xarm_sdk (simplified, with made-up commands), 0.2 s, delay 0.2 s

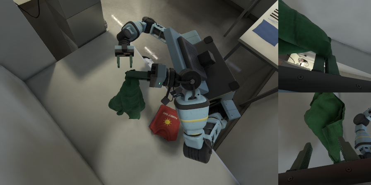R 528 -149 374, 21 98 -4, -98 21 0, 59. L 560 64 642, 93 -35 -8, 12 10 99, 5. Base. Camera 639 322 1117, -18 -36 -92, -96 27 8
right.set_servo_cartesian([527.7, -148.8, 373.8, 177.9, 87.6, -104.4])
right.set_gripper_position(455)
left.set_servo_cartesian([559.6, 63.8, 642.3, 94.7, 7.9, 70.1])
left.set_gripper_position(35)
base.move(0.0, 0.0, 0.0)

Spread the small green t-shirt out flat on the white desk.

right.set_servo_cartesian([547.3, -143.5, 370.6, 177.7, 87.7, -95.2])
right.set_gripper_position(401)
left.set_servo_cartesian([553.3, 63.9, 636.6, 94.7, 8.1, 59.7])
left.set_gripper_position(0)
